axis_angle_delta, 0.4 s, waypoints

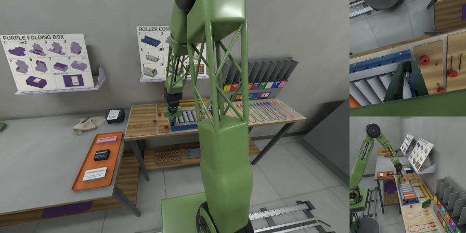R 593 112 47, 0 1 -100, 0 100 1, 19. Base. Camera 23 182 627, 74 -11 -66, -15 -99 0

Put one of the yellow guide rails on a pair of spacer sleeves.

position: 0.0 0.0 0.9; gripper: 2.9
